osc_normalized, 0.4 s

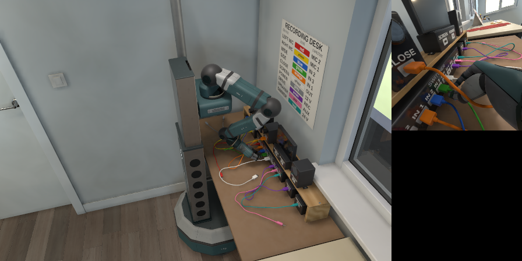R 276 -149 45, 79 3 -61, -1 -100 -6, 2, tips 15 35 124, 16 59 125, 6 44 74. Base. Camera -246 -1338 1219, 11 79 -60, 97 -21 -9

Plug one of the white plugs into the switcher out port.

[0.000, 0.000, 0.000, 0.000, 0.000, 0.000, 1.00, -0.003, -0.011, 0.004, -0.002, 0.004, 0.010, -0.002, -0.001, 0.010, 0.000, 0.000, 0.000]
